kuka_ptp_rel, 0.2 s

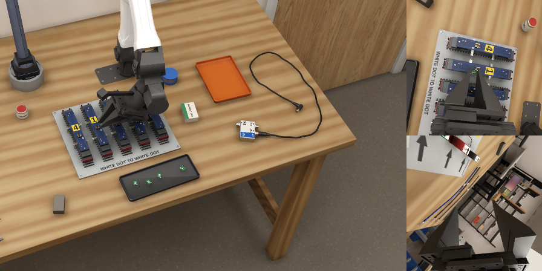R joints -49 -16 132 49 30 -25, 297 -360 127, 74 47 -49, -6 76 64, 75. L joints 8 -4 132 49 56 100, 291 135 77, -2 -57 -82, -100 0 3, 14. Camera 1419 -242 1541, -53 33 -78, 42 90 10

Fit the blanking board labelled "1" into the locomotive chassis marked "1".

L: PTP_REL {A1 1.74, A2 -1.14, A3 2.81, A4 -2.62, A5 0.07, A6 1.80}
L: GRIP(9.8)
